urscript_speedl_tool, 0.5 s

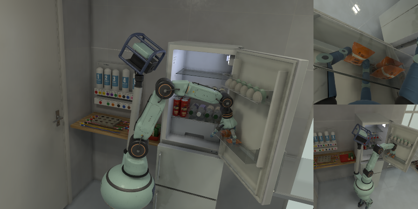R 486 591 1257, 31 95 7, -11 -4 99, 96, tips 0 -46 147, 97 56 127, -8 6 147. Base. Camera 925, 2 31 95, 100 -7 0

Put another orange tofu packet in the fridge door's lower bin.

speedl(in_tool([0.000, 0.000, 0.001, 0.00, 0.00, 0.00]), a=5)
rq_move(73)
set_thumb([0.000, -0.023, -0.002])
set_index([0.000, 0.000, 0.000])
set_middle([-0.010, 0.008, 0.001])
set_base([0.000, 0.000, 0.000])
